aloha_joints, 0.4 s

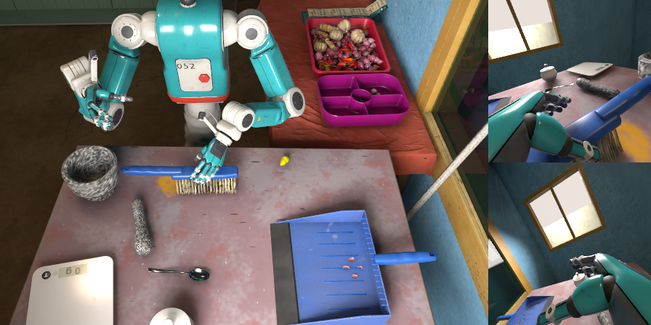R joints 36 22 13 132 59 -74 76, 373 -121 288, 33 94 -11, 94 -32 12, 63, tips 10 -8 81, 14 69 82, 3 70 83, -8 70 80, -19 69 68. L joints 25 29 -32 126 30 -59 58, 352 8 74, 8 -67 -74, -99 5 -16, 63, tips 10 5 82, 14 -67 83, 3 -68 83, -8 -68 80, -19 -67 69. Torso joints 273. Camera 1009 118 860, -65 1 -76, 2 100 -1
[0.428, 0.510, -0.564, 2.194, 0.530, -1.035, 1.011, 0.99, 0.010, 0.005, 0.082, 0.014, -0.067, 0.083, 0.003, -0.068, 0.083, -0.008, -0.068, 0.080, -0.019, -0.067, 0.069, 0.636, 0.389, 0.229, 2.313, 1.022, -1.283, 1.326, 1.00, 0.010, -0.008, 0.081, 0.014, 0.069, 0.082, 0.003, 0.070, 0.083, -0.008, 0.070, 0.080, -0.019, 0.069, 0.068, 0.273]

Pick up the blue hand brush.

[0.375, 0.496, -0.587, 2.154, 0.482, -0.963, 0.990, 1.00, 0.010, 0.005, 0.082, 0.014, -0.067, 0.083, 0.003, -0.067, 0.083, -0.008, -0.067, 0.080, -0.019, -0.067, 0.069, 0.636, 0.389, 0.229, 2.312, 1.022, -1.283, 1.325, 1.00, 0.010, -0.008, 0.081, 0.014, 0.069, 0.082, 0.003, 0.070, 0.083, -0.008, 0.070, 0.080, -0.019, 0.069, 0.068, 0.273]
